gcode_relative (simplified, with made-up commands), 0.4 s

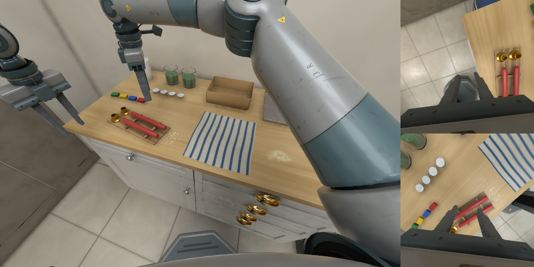R 644 151 286, 0 0 -100, -98 -21 0, 60. L 516 390 255, -1 0 -100, 82 -57 -1, 42. Base. Head -6 49. Camera 133 -5 608, 65 -7 -75, -10 -99 0

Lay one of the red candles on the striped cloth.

T1 G91 G1 X-2.1 Y15.8 Z-15.5 A-0.3 B0.1 C-16.2 S47.0
